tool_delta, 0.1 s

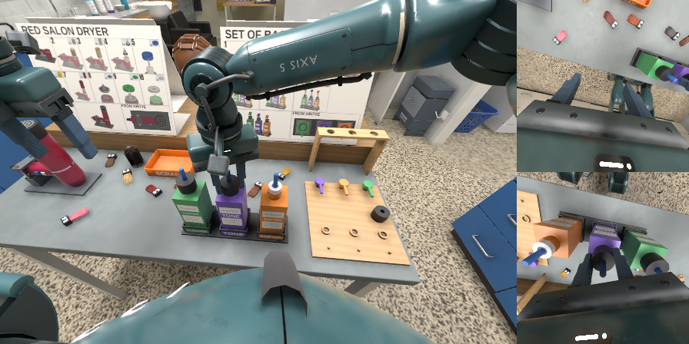R -58 307 261, 0 100 -1, -95 0 -32, 36. L -323 207 252, 0 100 1, 100 0 -3, 76. Base. Head 5 46. Camera 464, 0 72 70, 100 0 0

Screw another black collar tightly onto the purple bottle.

R499498501501498559484 L500500500 B500500500
